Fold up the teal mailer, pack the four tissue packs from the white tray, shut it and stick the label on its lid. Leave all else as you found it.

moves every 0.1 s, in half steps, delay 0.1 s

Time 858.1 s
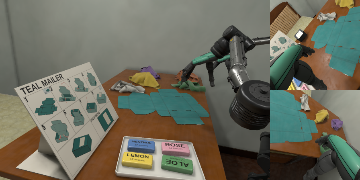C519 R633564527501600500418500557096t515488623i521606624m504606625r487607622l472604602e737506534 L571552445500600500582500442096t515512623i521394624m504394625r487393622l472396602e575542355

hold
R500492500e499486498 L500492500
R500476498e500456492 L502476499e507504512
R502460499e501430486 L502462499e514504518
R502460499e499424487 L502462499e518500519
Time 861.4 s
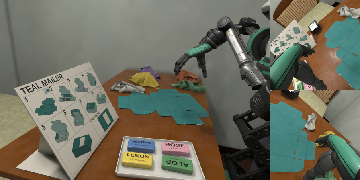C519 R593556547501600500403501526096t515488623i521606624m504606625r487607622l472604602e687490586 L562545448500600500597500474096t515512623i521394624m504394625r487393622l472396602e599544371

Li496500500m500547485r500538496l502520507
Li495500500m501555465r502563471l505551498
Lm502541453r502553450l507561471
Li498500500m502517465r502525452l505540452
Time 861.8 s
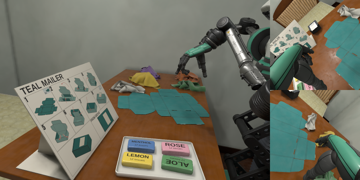C519 R593556547501600500403501526096t515488623i521606624m504606625r487607622l472604602e687490586 L562545448500600500597500474076t515512623i517395624m505447600r488448605l475435607e599544371

Lr501504474l502513465
Ll500501485
Lr500500498l501500498
Rm500499500 Lm500500499r500500498l501500498
Ri498500500m500485500r500492501l500499501 Ll501500498
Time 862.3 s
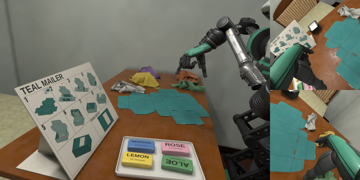C519 R593556547501600500403501526096t515488623i521606624m504606625r487607622l472604602e687490586 L562545448500600500597500474071t515512623i515394624m506457575r490460568l479462563e599544371

Ri496500500m500453485r500462496l502480507
Ri495500500m501445465r502437471l505448498 Ll500500498
Rm502459453r502447450l507438471
Ri498500500m502483465r502475452l505460452
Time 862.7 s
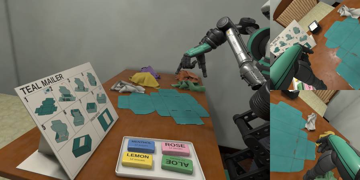C519 R593556547501600500403501526080t515488623i517606624m504560610r487565615l474579609e687490586 L562545448500600500597500474072t515512623i515394624m506457574r490460566l479462561e599544371

Rr501496474l502487464 Ll500499499
Rl500500483
Rr500500498
R500508502500494500500t500502501i500498501m500500499r500500498l500501497 L499508504500506500500t500498501i500502501
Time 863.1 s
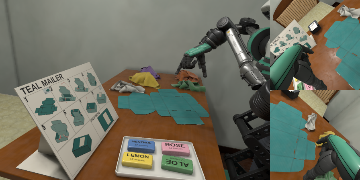C519 R593556547501600500403501526072t515488623i515605624m506543575r490540568l478538563e687490586 L562545448500600500597500474072t515512623i515394624m506457574r490460566l479461560e599544371

R499520506500482502500t500510503i500490503m500500498r500500497l501501498 L496522509502516500500t500491503i500509503m500500499r500500499l500500499
R497528512499474504500t500504501i500496501m500500499r500500499 L493532513503524503500t500496501i500504501m500499500r500500501l501500500
R497530514497472505500t500508502i500494502 L491534512505526503500t500489502i500509502m500500499r500500499l500500499
R495532511497472505500t500515502i500487502m500500498r500501498l500500498 L491534512505528503500t500500499i500498499m500500501r500500501l500500501
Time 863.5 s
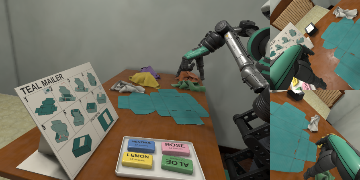C519 R592560548500600500401500515062t515494625i516598626m506543573r490540565l479539559e690496587 L561549450499600501593501464062t515506625i515402626m506456574r490460565l479461559e601545369

R495532511499470506500t500501500i500501499m500500501r500500501l500500501 L492536515503528503500t500496501i500499500r500499500l500500501
R497532512499470504500t500504500i500497500m499500500r500500499l500500499 L490538514503526503500t500487502i500508501m500500498r500499498l501500498
R496532509497470503500t500492498i500508498m500500502r500500501l500500501e514544503 L490538514503526503500t500499499i500497498m499500500r500500501l501500500
R495532511499470506500t500498499i500500499m500500501e505514497 L493536513505528503500t500502498m500500501r500500501
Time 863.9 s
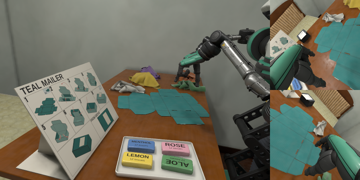C519 R591567550496600497400496493053t515500626i515593627m506543574r490540565l479539559e694509589 L559557453498600504585504447053t515500626i516407627m506456574r490459565l479461559e606548365

R495532511499472506500t500499499r500500501e498492500 L493536513506528501500t499505498i499495498l500500501
R495530511499472506500i500497499e496486499 L491536512506526501500t500498499i500502499
R497532512497470503500t500503499i500497499e489492502 L490536514503526503500i500505500
R495530513499470504500t500503500i500496497e487500503 L490536514503526503500t500495498i500505499
